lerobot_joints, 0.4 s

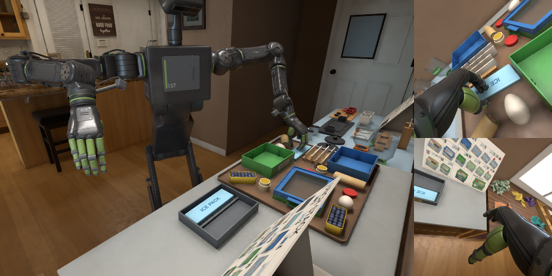R joints 100 81 -99 119 -109 65 -137, 442 -350 221, -7 1 -100, 100 0 -7, 96, tips 15 -12 123, 21 106 124, 4 106 125, -13 107 122, -28 104 102. L joints 32 101 -80 117 14 -31 97, 314 496 36, 0 0 -100, -92 -39 0, 19, tips 15 -29 124, 24 -63 125, 6 -64 125, -10 -41 66, -21 -39 60. Torso joints 452. Base. Camera 1046 -307 512, -84 38 -40, 41 91 0
{"right_j1.pos": 100.5, "right_j2.pos": 81.3, "right_j3.pos": -98.9, "right_j4.pos": 119.1, "right_j5.pos": -109.2, "right_j6.pos": 64.8, "right_j7.pos": -137.2, "right_grip.pos": 100, "right_thumb_x.pos": 15.0, "right_thumb_y.pos": -12.0, "right_thumb_z.pos": 123.1, "right_index_x.pos": 21.1, "right_index_y.pos": 105.6, "right_index_z.pos": 124.2, "right_middle_x.pos": 4.0, "right_middle_y.pos": 106.3, "right_middle_z.pos": 125.3, "right_ring_x.pos": -12.5, "right_ring_y.pos": 106.7, "right_ring_z.pos": 121.6, "right_little_x.pos": -28.1, "right_little_y.pos": 104.4, "right_little_z.pos": 102.2, "left_j1.pos": 32.4, "left_j2.pos": 100.7, "left_j3.pos": -80.3, "left_j4.pos": 117.5, "left_j5.pos": 13.9, "left_j6.pos": -31.4, "left_j7.pos": 96.8, "left_grip.pos": 20, "left_thumb_x.pos": 14.5, "left_thumb_y.pos": -29.4, "left_thumb_z.pos": 124.0, "left_index_x.pos": 23.9, "left_index_y.pos": -63.2, "left_index_z.pos": 124.9, "left_middle_x.pos": 6.4, "left_middle_y.pos": -63.5, "left_middle_z.pos": 125.2, "left_ring_x.pos": -9.5, "left_ring_y.pos": -40.6, "left_ring_z.pos": 65.9, "left_little_x.pos": -21.4, "left_little_y.pos": -39.2, "left_little_z.pos": 59.5, "t1.pos": 452.0, "forward.pos": 0.0, "left.pos": 0.0, "turn_left.pos": 0.0}

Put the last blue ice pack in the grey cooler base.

{"right_j1.pos": 100.5, "right_j2.pos": 81.3, "right_j3.pos": -98.9, "right_j4.pos": 119.1, "right_j5.pos": -109.2, "right_j6.pos": 64.8, "right_j7.pos": -137.2, "right_grip.pos": 100, "right_thumb_x.pos": 14.9, "right_thumb_y.pos": -12.0, "right_thumb_z.pos": 123.1, "right_index_x.pos": 21.1, "right_index_y.pos": 105.6, "right_index_z.pos": 124.3, "right_middle_x.pos": 3.9, "right_middle_y.pos": 106.3, "right_middle_z.pos": 125.3, "right_ring_x.pos": -12.6, "right_ring_y.pos": 106.7, "right_ring_z.pos": 121.6, "right_little_x.pos": -28.2, "right_little_y.pos": 104.3, "right_little_z.pos": 102.2, "left_j1.pos": 32.1, "left_j2.pos": 102.5, "left_j3.pos": -78.8, "left_j4.pos": 118.8, "left_j5.pos": 16.8, "left_j6.pos": -31.2, "left_j7.pos": 94.7, "left_grip.pos": 20, "left_thumb_x.pos": 14.3, "left_thumb_y.pos": -28.9, "left_thumb_z.pos": 123.9, "left_index_x.pos": 23.9, "left_index_y.pos": -63.2, "left_index_z.pos": 125.9, "left_middle_x.pos": 6.4, "left_middle_y.pos": -63.3, "left_middle_z.pos": 125.4, "left_ring_x.pos": -9.5, "left_ring_y.pos": -40.6, "left_ring_z.pos": 66.0, "left_little_x.pos": -21.3, "left_little_y.pos": -39.2, "left_little_z.pos": 59.6, "t1.pos": 451.9, "forward.pos": 0.0, "left.pos": 0.0, "turn_left.pos": 0.0}
